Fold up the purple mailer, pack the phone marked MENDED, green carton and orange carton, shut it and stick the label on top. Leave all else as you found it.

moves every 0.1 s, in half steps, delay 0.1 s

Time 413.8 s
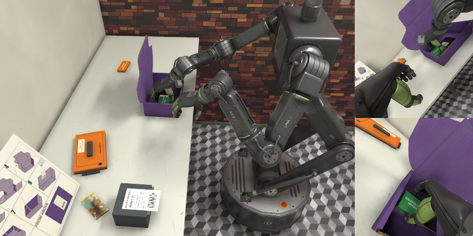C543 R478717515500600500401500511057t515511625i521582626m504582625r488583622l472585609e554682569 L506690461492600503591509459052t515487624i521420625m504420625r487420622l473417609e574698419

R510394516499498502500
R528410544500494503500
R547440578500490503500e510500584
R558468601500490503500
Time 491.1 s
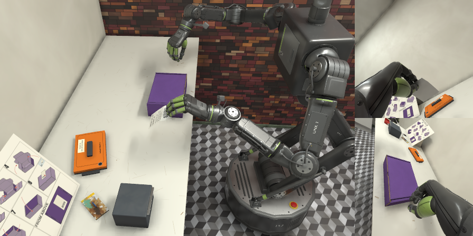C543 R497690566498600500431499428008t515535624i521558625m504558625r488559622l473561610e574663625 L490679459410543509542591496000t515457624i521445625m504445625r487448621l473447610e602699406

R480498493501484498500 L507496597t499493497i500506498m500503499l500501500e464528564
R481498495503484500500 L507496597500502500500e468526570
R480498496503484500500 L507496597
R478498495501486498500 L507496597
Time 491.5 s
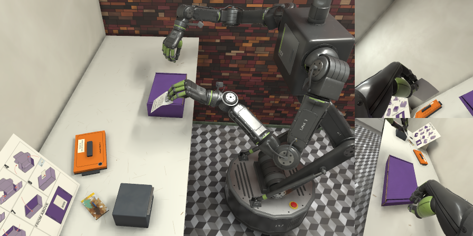C543 R492691565499600502440501420008t515535624i521558625m504558625r488559622l473561610e569663620 L491678480410543509542590495000t515457623i521446625m504445625r487448621l473448610e595705420

R480496493501486498500 L507496597
R480498493501484498500 L506496596
R478498495503484500500 L507494595e465498567
R480498493504484498500 L508496596502502501500e464494564
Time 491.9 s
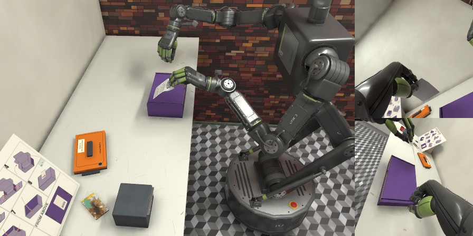C543 R487691565501600502450502414008t515535625i521558625m504558625r488559622l473561610e563663614 L492678502410543509543590495000t515457623i521446625m504446625r487448621l473448610e588709437

R478496492503486497500 L508496596e475496573
R478496492501486498500 L507496595e483496582
R484496494503486500500 L507496582
R488498495503488500500 L507496563e484488550
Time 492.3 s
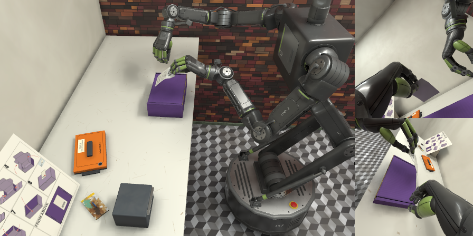C543 R482691564502600504461505408008t515535625i521558625m504558625r488559622l473561610e556660607 L493678525410542510542591495000t515457623i521446625m504446625r487448621l473448610e582708457

R494498495 L504496535e484488523
L503496513
hold
hold
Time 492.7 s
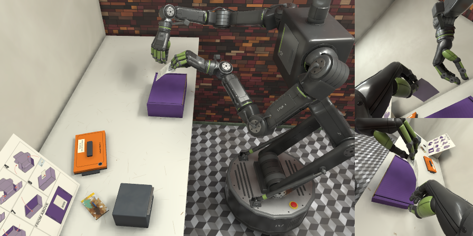C543 R481691563502600505463505407008t515535625i521558625m504558625r488559622l473561610e554659605 L493677530410542510542591496000t515457623i521446625m504446625r487448621l473448610e580706460

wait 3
L501500496
Lt500493498m501504498
hold
L503498497
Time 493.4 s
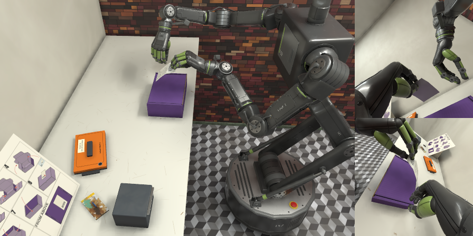C543 R481691563502600505463505407008t515535625i521558625m504558625r488559622l473561610e554659605 L493678530410542510542591496000t515457623i521446625m504446625r487448621l473448610e580706460

hold
R501498496 L501502498
R500500482 L493514499e486492491
R497502466500498500500 L486528501e479486485
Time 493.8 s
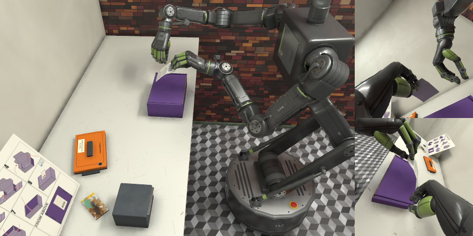C543 R481691563502600505463505407008t515535625i521558625m504558625r488559622l473561610e554659605 L493678530410542510542591496000t515457624i521446625m504446624r487448621l473448610e580706460

R495504456 L480538499e485490490
R495506454 L480544499
R498506456 L492548501
R500502466499498502500 L506548500
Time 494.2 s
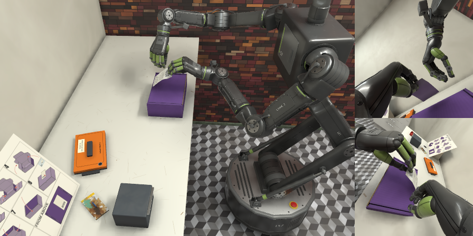C543 R479692555502600505464505407008t515535625i521558625m504558625r488559622l473561610e552660600 L489687530410542510542591496000t515457624i521446625m504446624r487448621l473448610e578704458

R501500480 L518546497
R502498488 L522544495
R501500474 L521542497
R498502456 L517534496
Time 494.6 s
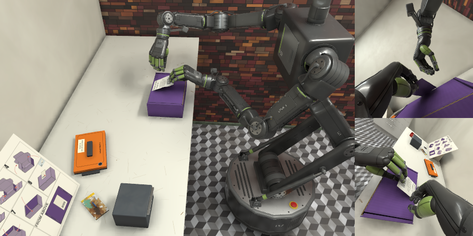C543 R479693550502600504465505407008t515535625i521558625m504558625r488559622l473561610e551660598 L491697530410542510542591496000t515457624i521446625m504446624r487448621l473448610e581707457

R496504442 L511518496
R496506436
R496512439
R498520449
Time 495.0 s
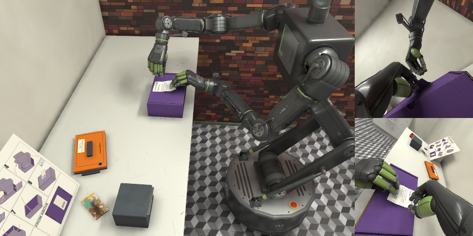C543 R477695539502600504465505406008t515535625i521558625m504558625r488559622l473561610e548661591 L493702530410542510542591496000t515457624i521446625m504446624r487448621l473448610e584708456

R502534470
R501538490
R501522498
hold
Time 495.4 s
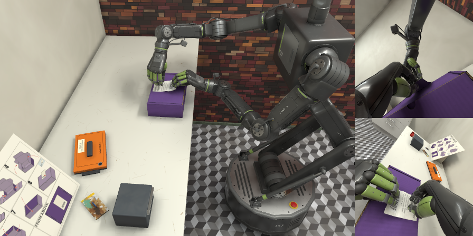C543 R477702532502600505465505407008t515535625i521558625m504558625r488559622l473561610e547664586 L493702530410542510542591496000t515457624i521446625m504446624r487448621l473448610e584708457

R504498498
hold
R501498498
R501504498
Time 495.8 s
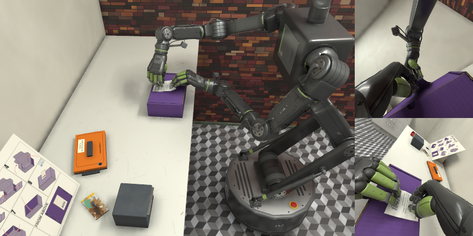C543 R477703532502600504465505406008t515535625i521558625m504558625r488559622l473561610e547665586 L493702530410542510542591496000t515457624i521446625m504446624r487448621l473448610e584708457

R501508498
R503512500
R503510500
R503510500
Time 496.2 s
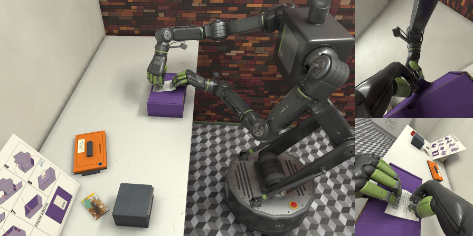C543 R477705532502600504465505406008t515535625i521558625m504558625r488559622l473561610e548666586 L493702530410542510542591496000t515457624i521446625m504446625r487448621l473448610e584708457

R503514500
R503514500
R503516503i500502501
L501496498t501492497
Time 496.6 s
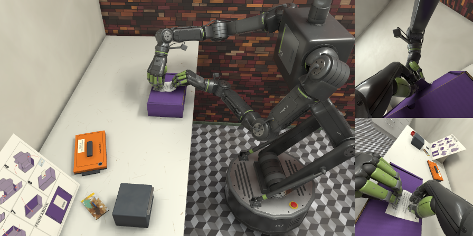C543 R477705532501600504465504406008t515535625i521557625m504558625r488559622l473561610e548666586 L493702530410542510542591496000t515458624i521447625m504446625r487448621l473448610e583708457

Ri500503502
hold
Ri500504502
R503514503i500505501 Lt501494498i500502499m500503499
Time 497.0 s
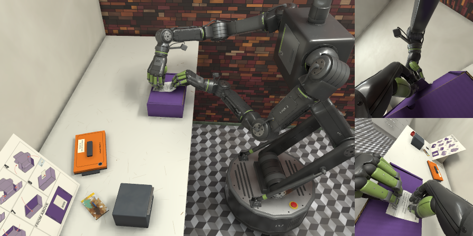C543 R477705531501600503465504406007t515535625i521556625m504558625r488559622l473561610e548666586 L493702530410542510542591496000t515458624i521447625m504446625r487448621l473448610e583708457

R503516503i500506501 L503494500t500498500i500501500m500501500
L502492501499498502500t500501500i500499500m500499500r500499500l500499500
R503516503i501507502 Lt500503500i500496500m500496500r500496500l500496500
L503496500500500500500t500499499i500499500m500499500r500499500l500499500
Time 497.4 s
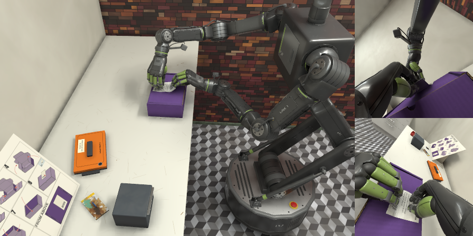C543 R477705531501600503465504406007t515535624i521557625m504558625r488559622l473561610e548666586 L493702530410542509542591495000t515460625i521447625m504446625r487447621l473448610e583708457

Ri501507502 L507498498t501499499i500498500m500498500r500498500l500498500
R506518502 L510498498t501504499i500496500m500496500r500493500l500490500
Rm500501500 L513498497t501505499i500495500m500495500l499490500
L514496499t500504499i500495501l500492500
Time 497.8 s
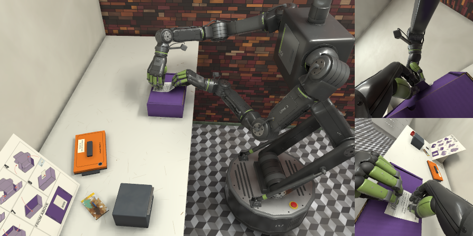C543 R476706532501600503465503406007t515535625i521557625m504558625r488559622l473561610e548666586 L494702530410542509542591495007t515465625i521444625m504443625r487444621l473444610e584708457

Ri500508502 L514496499
Rt499500500 L517496499t500498498
L517496499t500496498
Ri500508502 L518496500
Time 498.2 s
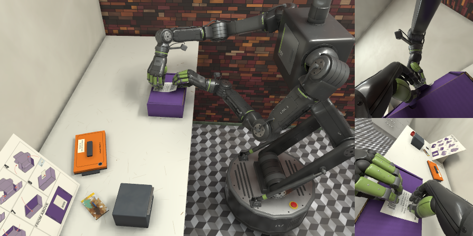C543 R477706531501600503465504406008t515535624i521557625m504558625r488559622l473561610e548666586 L495702530410542509542591495018t514472625i521439626m504439625r487438621l473436610e585709456

L518498497t501496499
Rm500501501 L525498498
L535498498t502496500e512506489
Ri500508502 L538498498t502496500
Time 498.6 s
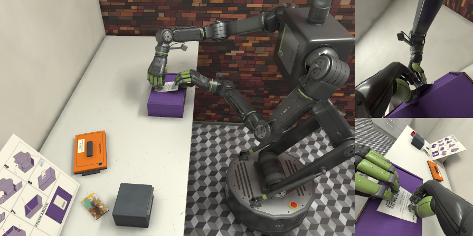C543 R477706531501600503465504406008t516535625i521558625m504558625r488559622l473561610e548666586 L498702529410542509542591495016t514470624i521439626m504439625r487438621l473436610e586710455

L527498499t502496500
Ri500508503 Lt501496499
Rm500502502 L507498498t500499500
R500518503 Lt499501500
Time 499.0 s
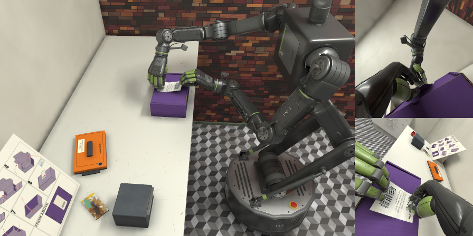C543 R477706531501600503465504406008t515535624i521559625m504558625r488559622l473561610e548666586 L504701529410542509542591495013t516466624i521439626m504439625r487438621l473436610e588711454

Rm500502501
R500520503 L500502500t499502500
L502502501
L504502501501502498500
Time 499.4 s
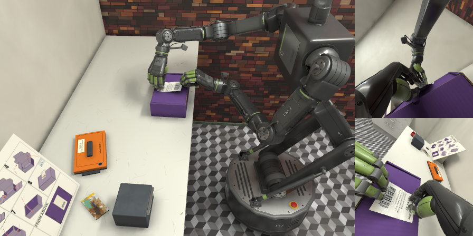C543 R477705531501600503465503406008t515535624i521558626m504558625r488559622l473561610e548666586 L504702529410542509542591495014t515468624i521439626m504439625r487438621l473436610e589711454

L506500500
Ri501508501m499503501 L505500497500500500500
Ri501509501 L505500497
L507500498
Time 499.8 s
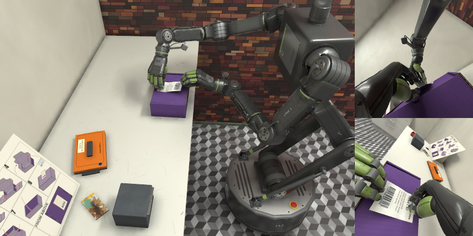C543 R477706531501600503465503406008t515535624i521558625m504558625r488559622l473561610e548666586 L505702529410542510542591495015t515468624i521439626m504439625r487438621l473436610e589711453

L507498498
Ri500508502 L508498496
Rt500499500m500503502 L511500496
L518500497
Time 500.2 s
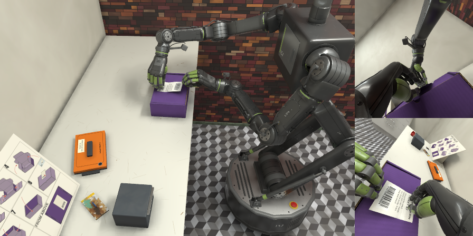C543 R477706531501600503465503406008t515536624i521559625m504558625r488559622l473561610e548666586 L507702529410542510542591495015t515468624i521439626m504439625r487438621l473436610e590712453

L521498497
Ri500507503
Rt501499500
Rm500504502
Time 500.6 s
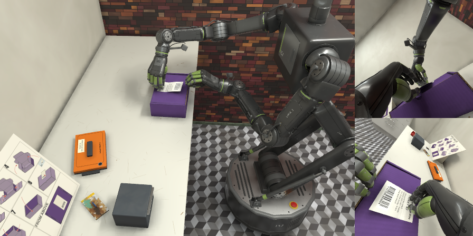C543 R477706531501600503465503406009t515535624i521559625m504558625r488559622l473561610e548666586 L510702529410542510542591495015t515468624i521439626m504439625r487438621l473436610e592713452

Rt501500500
Rt500501500
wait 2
L497500500
Ri500508501
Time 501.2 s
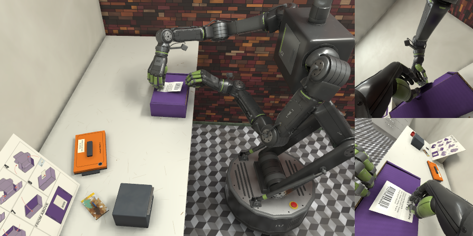C543 R477705531501600503465503406008t516535624i521558626m504559625r488559622l473561610e548666586 L510702529410542510542591495015t515468624i521439626m504439625r487438621l473436610e592713452

hold
Rm500503501
hold
L510500498t500496500i500506499m500504500r500504500l499506500
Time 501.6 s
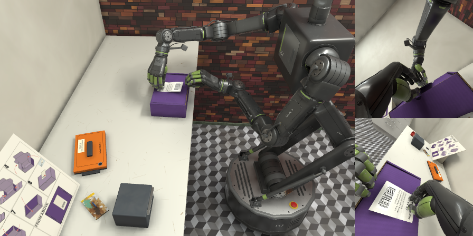C543 R477706531501600503465503406008t516535624i521559625m504559625r488559622l473561610e548666586 L510702529410542510542591495015t515468624i521439626m504439625r487438621l473436610e592713452

Rm500503502 L527502496
L536516494499500492500t500500501i500499500m500499500r500499500l500499500
L532544493497500479500t500502500
L516562493498500472500e521508494
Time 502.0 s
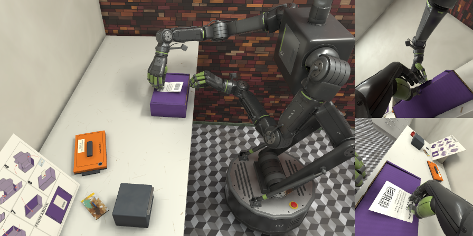C543 R477706531501600503465503406009t516535624i521559625m504559625r488559622l473561610e548666586 L516705528412547510546588495010t515466625i521442625m504441625r487440621l472439610e596714451

L497560495498500472500
L483542499497500479500
Ri500507503m500502503 L482518500
L484502500
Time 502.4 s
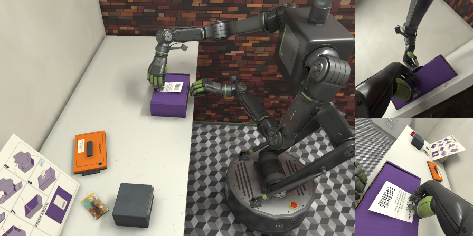C543 R477706531501600503465503406008t516535624i521559625m504559625r488559622l473561610e548666586 L515717528422562508561579493014t515468624i521439626m504438625r487438621l473436610e598715452

hold
Ri500507502
hold
Lm500499501
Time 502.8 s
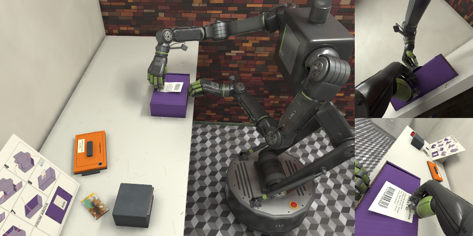C543 R477705531500600503465503406008t516535624i521558626m504558626r488559622l473561610e548666586 L514716528422561508561579493014t515468624i521439626m504439625r487438621l473436610e597715452

R509518502i500508501 L498500499501500498500
R523516501m500503501 Lm499498501
R537514500
R544512498i501504501
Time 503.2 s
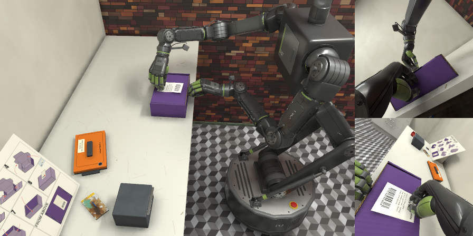C543 R479705531500600503465503406010t515535624i520562626m504559626r488559622l473561610e549667587 L514716528422562509561579493013t515468624i521439625m504439625r487438621l473436610e597715452

R544512495i501502500
R544510495i501500500m500500499 Lm500497501
R542510496i501499500
R541508495i501498500
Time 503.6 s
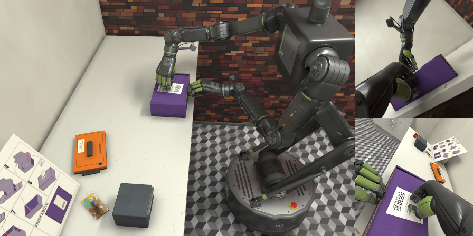C543 R487706531501600504465504407011t515535624i521563626m504560626r488559622l473561610e552670593 L514716528422562509561579493014t515468624i521439625m504439625r487438621l473436610e597715452

R541506495m500499500
R539506497i500499500
R539506497i500499500 Lm500497502
R541506495m500499500
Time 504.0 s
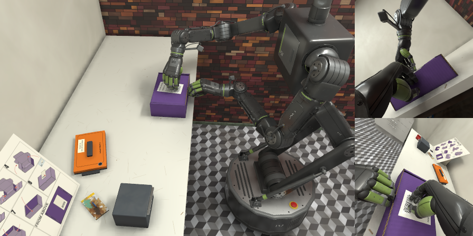C543 R496706530501600504465504407009t515535624i521559626m504559625r488559622l473561610e556673598 L514716528422562509561579493014t515468624i521439625m504439625r487438621l473436610e597715452

R535506496
Lm500496501
hold
hold
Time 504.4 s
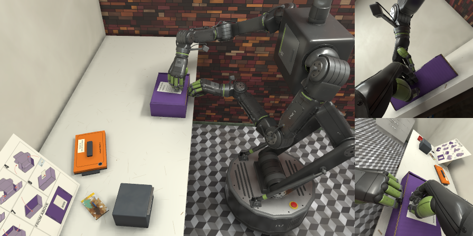C543 R500706529501600504465504407008t515535624i521558625m504558625r488559622l473561610e558674600 L514716528422562509561579493014t515468624i521439625m504439626r487438621l473436610e597715452

R503476500 L515496492500500500500t500511500i500489500m500485500r500490500l500489499
R500448506t500494500i500507500m500507500r500506500l500506500 L528490485m500483500
R494428535t500486500i499514500m500512500r500509500l499513500 L525470467500500503500m500490499r500491500
R492424566m500512500r500509500 L514452449501500508500m500499500l500497500
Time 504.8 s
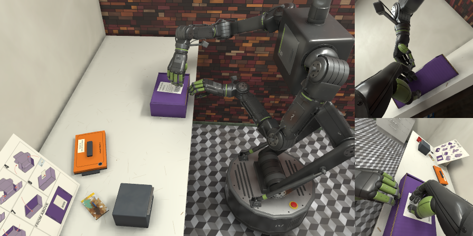C543 R499697532502600505465505406019t515530624i521565626m504564625r488564622l473566610e557670602 L518714524421561509561579493036t515478624i521429626m504424625r487429621l473426609e600715448

R485428589501502498500i500508500m500509500r500509500l500508499 L505444441501500508500m500503500
R480438598 L502442439501500508500m500503500
R479442603l500502500 L502442439501500508500
R483444598503500500500l500501500 L502444442502500507500e491484448
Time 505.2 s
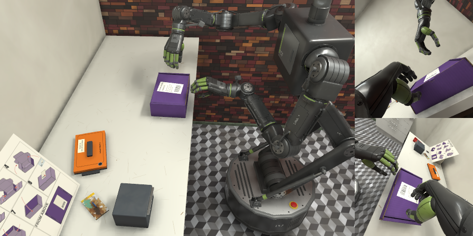C543 R496685551502600505464505407036t515522624i521573626m504572625r488572622l473574609e558664608 L518703513418556509556583494036t515479624i521428626m504427625r487427621l473425609e600714440

R487454578 L501454452500500506500
R491466555 L501468464500500506500
R497482529 L501482480
R499492507
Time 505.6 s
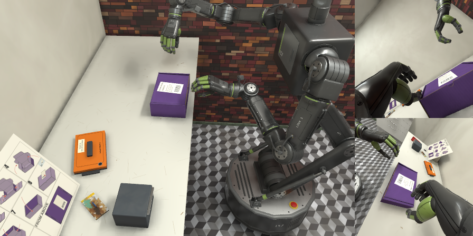C543 R493676567502600505464506407036t515521624i521573626m504573625r488573622l473575609e560657613 L518694504416553510553585494036t515479624i521428626m504427625r487427621l473425609e599711430

hold
hold
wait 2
L504498498
R503498497
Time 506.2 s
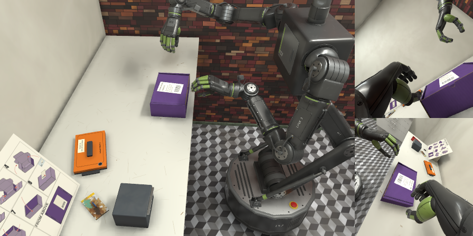C543 R493676567502600505464506407036t515521624i521573626m504573625r488573622l473575609e559657613 L518694504416553510553585494036t515479624i521428626m504427625r487427621l473425609e599711429

hold
hold
hold
hold
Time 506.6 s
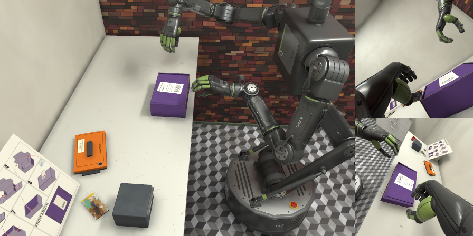C543 R493676567502600505464506407036t515521624i521573626m504573625r488573622l473575609e560657613 L518694504416553510553585494036t515479624i521428626m504427625r487427621l473425609e599711429

hold
R503496497
hold
hold
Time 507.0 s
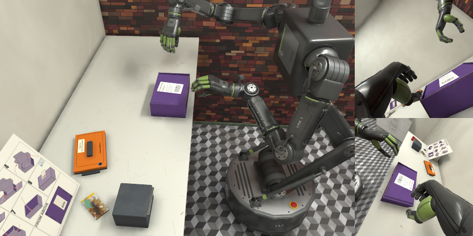C543 R493676567502600505464506407036t515521624i521573626m504573625r488573622l473575609e559657613 L518694504416553510553585494036t515479624i521428626m504427625r487427621l473425609e599711429

done
